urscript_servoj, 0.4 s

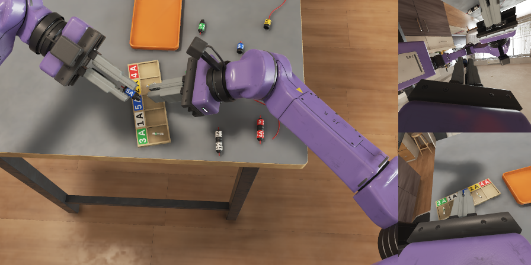R joints 75 60 102 97 117 57 -75, 565 -133 47, 19 85 -49, 97 -23 -2, 4. L joints 90 6 98 44 14 -112 -72, 519 -89 163, -59 -75 -29, 65 -66 38, 11. Torso joints 577. Camera 200 -170 769, 36 -4 -93, -11 -99 0
servoj([1.3136, 1.0467, 1.7764, 1.6890, 2.0380, 0.9955, -1.3037]) # right
rq_move(245) # right
servoj([1.5690, 0.1085, 1.7091, 0.7765, 0.2440, -1.9600, -1.2516]) # left
rq_move(226) # left
set_torso([0.577])

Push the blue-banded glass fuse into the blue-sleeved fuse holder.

servoj([1.2202, 1.3697, 1.8964, 1.9878, 2.4938, 0.8573, -1.0114]) # right
rq_move(243) # right
rq_move(255) # left
